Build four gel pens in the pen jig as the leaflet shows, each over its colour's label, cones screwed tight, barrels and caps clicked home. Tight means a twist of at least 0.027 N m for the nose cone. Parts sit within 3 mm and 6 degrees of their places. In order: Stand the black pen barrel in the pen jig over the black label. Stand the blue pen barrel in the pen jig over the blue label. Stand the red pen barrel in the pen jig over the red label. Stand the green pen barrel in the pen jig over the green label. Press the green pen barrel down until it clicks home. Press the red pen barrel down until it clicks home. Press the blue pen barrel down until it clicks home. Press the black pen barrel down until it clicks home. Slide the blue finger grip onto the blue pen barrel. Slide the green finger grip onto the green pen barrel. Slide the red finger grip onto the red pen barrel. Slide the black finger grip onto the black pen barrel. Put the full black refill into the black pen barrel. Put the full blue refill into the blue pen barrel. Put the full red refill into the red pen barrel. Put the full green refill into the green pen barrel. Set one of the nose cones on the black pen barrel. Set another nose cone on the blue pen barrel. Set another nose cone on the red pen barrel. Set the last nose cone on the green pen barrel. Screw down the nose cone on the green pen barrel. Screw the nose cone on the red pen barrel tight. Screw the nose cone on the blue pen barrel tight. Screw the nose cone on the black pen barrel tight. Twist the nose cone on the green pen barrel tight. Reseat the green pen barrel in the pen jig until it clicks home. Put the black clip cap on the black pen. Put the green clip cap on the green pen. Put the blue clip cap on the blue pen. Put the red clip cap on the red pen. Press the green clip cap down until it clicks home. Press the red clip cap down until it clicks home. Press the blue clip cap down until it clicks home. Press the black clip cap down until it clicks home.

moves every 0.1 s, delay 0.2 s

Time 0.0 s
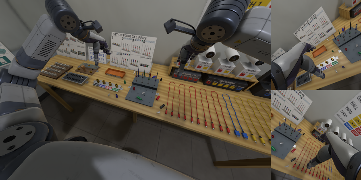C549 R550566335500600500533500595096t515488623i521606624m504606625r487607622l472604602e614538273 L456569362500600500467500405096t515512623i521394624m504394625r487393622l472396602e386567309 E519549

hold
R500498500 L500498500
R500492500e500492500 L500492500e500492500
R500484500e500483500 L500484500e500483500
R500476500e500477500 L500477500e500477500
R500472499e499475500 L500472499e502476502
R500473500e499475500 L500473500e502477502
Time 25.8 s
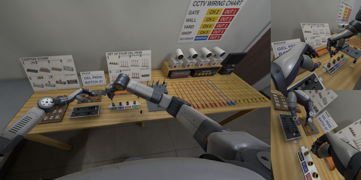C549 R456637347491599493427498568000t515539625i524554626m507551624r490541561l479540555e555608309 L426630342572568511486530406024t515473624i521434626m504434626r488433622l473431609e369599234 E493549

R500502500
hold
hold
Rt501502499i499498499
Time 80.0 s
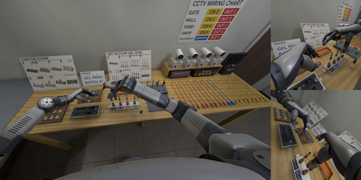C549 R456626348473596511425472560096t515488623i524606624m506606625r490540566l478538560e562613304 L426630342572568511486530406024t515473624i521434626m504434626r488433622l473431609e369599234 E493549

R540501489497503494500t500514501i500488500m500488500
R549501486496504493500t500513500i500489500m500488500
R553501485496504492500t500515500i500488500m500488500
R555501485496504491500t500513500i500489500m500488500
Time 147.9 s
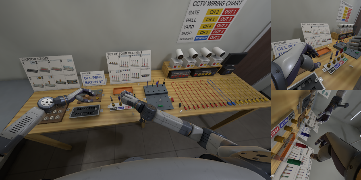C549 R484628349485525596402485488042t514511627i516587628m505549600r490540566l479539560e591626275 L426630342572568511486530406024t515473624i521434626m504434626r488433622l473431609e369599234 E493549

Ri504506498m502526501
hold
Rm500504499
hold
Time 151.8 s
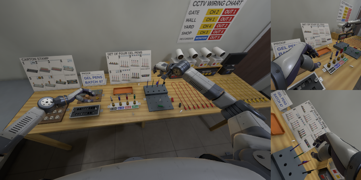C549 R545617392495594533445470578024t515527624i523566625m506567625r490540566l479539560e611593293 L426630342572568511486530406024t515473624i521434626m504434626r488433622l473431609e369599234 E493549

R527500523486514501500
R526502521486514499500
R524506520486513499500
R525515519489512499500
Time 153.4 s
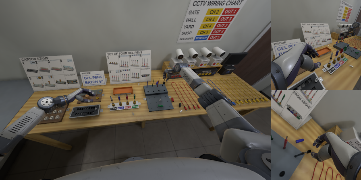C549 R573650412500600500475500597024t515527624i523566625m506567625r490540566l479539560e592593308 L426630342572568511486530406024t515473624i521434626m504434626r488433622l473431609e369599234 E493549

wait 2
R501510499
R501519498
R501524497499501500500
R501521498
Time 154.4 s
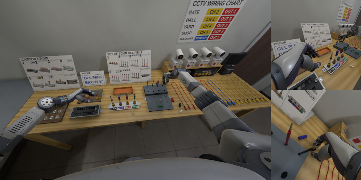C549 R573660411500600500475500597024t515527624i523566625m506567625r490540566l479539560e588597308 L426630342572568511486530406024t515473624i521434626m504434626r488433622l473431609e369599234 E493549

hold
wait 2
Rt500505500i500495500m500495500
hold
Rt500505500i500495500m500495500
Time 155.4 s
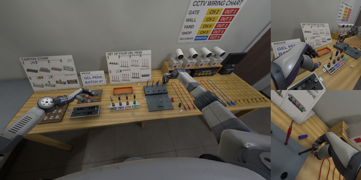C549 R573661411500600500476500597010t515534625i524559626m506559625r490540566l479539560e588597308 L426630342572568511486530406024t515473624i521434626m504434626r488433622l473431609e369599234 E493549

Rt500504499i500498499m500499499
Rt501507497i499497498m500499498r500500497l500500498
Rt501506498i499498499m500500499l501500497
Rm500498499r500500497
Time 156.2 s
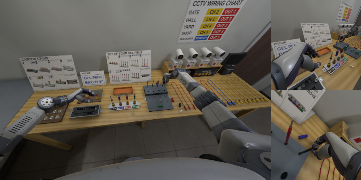C549 R573661411500600500476500597007t515535624i524557625m506558625r490540562l479540556e588597308 L426630342572568511486530406024t515473624i521434626m504434626r488433622l473431609e369599234 E493549

R500484500
R500466500t501505499r500500499l501500499
R501451501t501506499
R500447500m500497499l500500499
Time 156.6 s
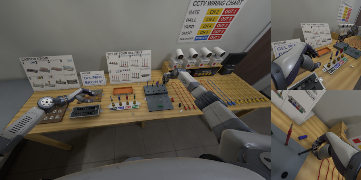C549 R573655411500600500476500597007t515535624i524557625m506558625r490541561l479540556e591595307 L426630341572568511486530406024t515473624i521434626m504434626r488433622l473431609e369599234 E493549

R500445500r499501499l500500499e516479501
R498445499500499500500
R489450494500498500500i499496499r500501499
R478457488500497500500
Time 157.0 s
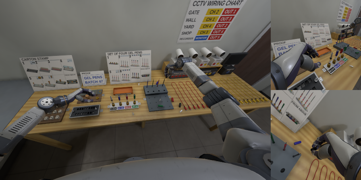C549 R573633411500600500475500597007t515535624i524557625m506557625r490542560l478540554e597588307 L426630342572568511486530406024t515473624i521434626m504434626r488433622l473431609e369599234 E493549

R466471481499495500500
R457486477499493500500
R452497474499492500500
R451500474500492500500
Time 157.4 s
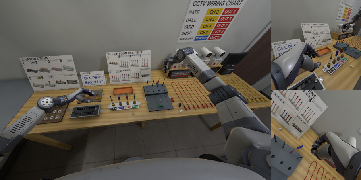C549 R561620404500600500469500595007t515535624i524557625m506557625r490542559l479540554e600586307 L426630342572568511486530406024t515473624i521434626m504434626r488433622l473431609e369599235 E493549

R451500473500492500500e497506499
R451500473500493501500e494506501
R451500474499493501500e491505503
R451501474499492500500
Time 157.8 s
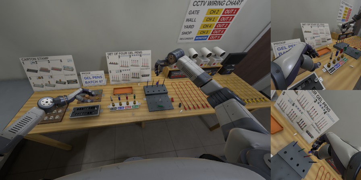C549 R541620393500600501459499591007t515535624i524557625m506557625r490542559l479540554e599589306 L426630342572568511486530406024t515473624i521434626m504434626r488433622l473431609e369599234 E493549

R451500474500492500500
R451500473500492500500
R451500473499493501500
R451500473499493500500
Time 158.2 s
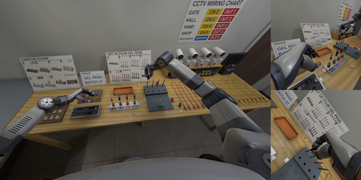C549 R523620384500600501451500587007t515535624i524557625m506557625r490542559l479540554e595591307 L426630342572568511486530406024t515473624i521434626m504434626r488433622l473431609e369599234 E493549

R451501473500492500500
R451500474500492500500
R451500474499493500500
R451499474500493500500e472502509
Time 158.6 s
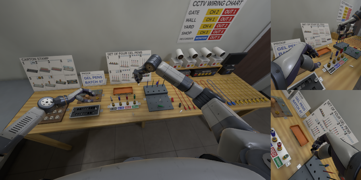C549 R501621371500600500441500580007t515535624i524557625m506557625r490542559l479540554e584595311 L426630342572568511486530406024t515473624i521434626m504434626r488433622l473431609e369599234 E493549

R451500473500492500500
R451501473500492501500
R451504473500493501500
R452508474500495500500
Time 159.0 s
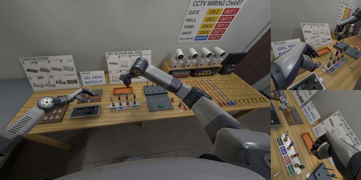C549 R483620362500600500433500575007t515535624i524557625m506557625r490542559l479540554e575596314 L426630342572568511486530406024t515473624i521434626m504434626r488433622l473431609e369599234 E493549

R453511475500496500500
R457513476500497500500
R467511482500498500500
R478507487
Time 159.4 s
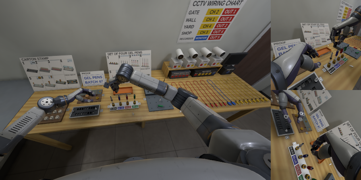C549 R462624350500600500428500569007t515535624i524557625m506557625r490542559l479540554e557599314 L426630342572568511486530406024t515473624i521434626m504434626r488433622l473431609e369599234 E493549

R489504494
hold
hold
hold
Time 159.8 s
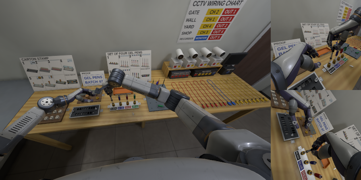C549 R455626347500600500427500569007t515535624i524557625m506557625r490542559l479540554e552600314 L426630342572568511486530406024t515473624i521434626m504434626r488433622l473431609e369599234 E493549

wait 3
R501502499501499502500
R501504499501499504500
R501505499t502507498i499497499l500501499
R500504501
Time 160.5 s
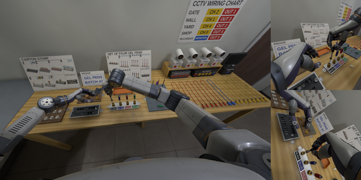C549 R456627347498600501427498568007t515535624i524557625m506557625r490542559l479540554e553601313 L426630342572568511486530406024t515473624i521434626m504434626r488433622l473431609e369599234 E493549

R500505501
R500505500
R500503500
Re501497502
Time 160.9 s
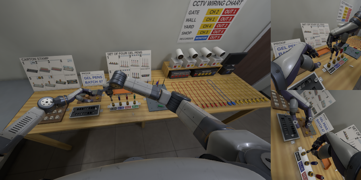C549 R456629347497600501427497568007t516536624i524557625m506557625r490542559l478541553e554602313 L426630342572568511486530406024t515473624i521434626m504434626r488433622l473431609e369599234 E493549

hold
hold
hold
hold
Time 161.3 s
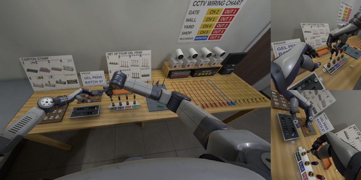C549 R456629347497600501427497568007t516536624i524557625m506557625r490542559l478541553e554602313 L426630342572568511486530406024t515473624i521434626m504434626r488433622l473431609e369599234 E493549

hold
R500512500t500506498
R500522500
R500524500
R500516500
R500508500
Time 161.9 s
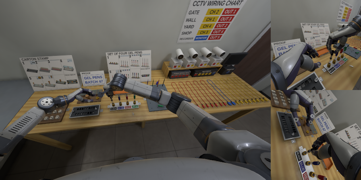C549 R456634347497600501427497568007t516536624i524557625m506557625r490542559l478541553e554604312 L426630342572568511486530406024t515473624i521434626m504434626r488433622l473431609e369599234 E493549

hold
hold
hold
Rt500503499i500498499m500499499
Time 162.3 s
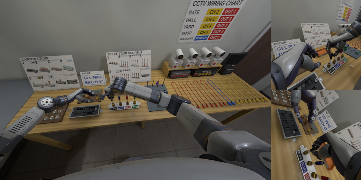C549 R456638347497600501427497568007t515536624i524557625m506557625r490542559l478541553e555605310 L426630342572568511486530406024t515473624i521434626m504434626r488433622l473431609e369599234 E493549

Rt501500500i500499500m500499500
Rt500498500i500502500m500502500
Rt500496500i500505500m500504500
Rt500493500i500509500m500509500r500499502l500500501
Rt500495500m500507500r500500502l500499504
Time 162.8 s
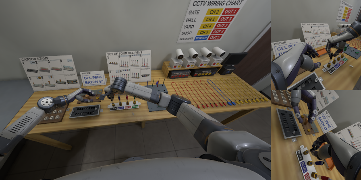C549 R456638347497600501427497568009t516534624i524558626m506558625r490542559l478541553e555605310 L426630342572568511486530406024t515473624i521434626m504434626r488433622l473431609e369599234 E493549

Ri500504500r500500503
Rr500500503l500500502
Rl500500502
Rr500500502
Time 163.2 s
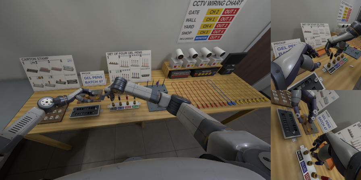C549 R456638347497600501427497568023t515528624i524566625m506566625r490542562l478540557e555605310 L426630342572568511486530406024t515473624i521434626m504434626r488433622l473431609e369599234 E493549

hold
Rr500499501
Rr500499501l501499501
R500498500
R500487500r500499501
R500476500r500500501
R500475500
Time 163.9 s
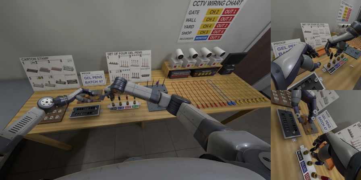C549 R456637347497600501427497568023t515528624i524566625m506566625r490540565l479539559e555605311 L426630342572568511486530406024t515473624i521434626m504434626r488433622l473431609e369599234 E493549

R500482500
R500490500
hold
hold
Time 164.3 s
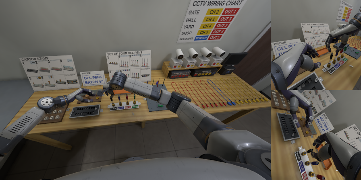C549 R456629347496600501427497568023t515528624i524566625m506566625r490540566l479539559e554602313 L426630342572568511486530406024t515473624i521434626m504434626r488433622l473431609e369599234 E493549

hold
Rt499499500i499502500m500499500
Rt499490502i498511503m499493496
Rt499476502i496525502m499481478
Rt501469500i496532499m500480462
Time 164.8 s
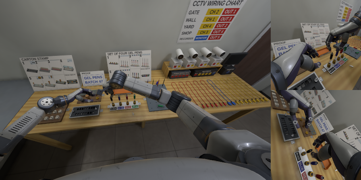C549 R456628347497600501427497568025t515527624i524568626m506565625r490540566l479539559e554602313 L426630342572568511486530406024t515473624i521434626m504434626r488433622l473431609e369599234 E493549

Rt501471497i495526496m500487462
Ri495514496m501497474
hold
Ri498502499
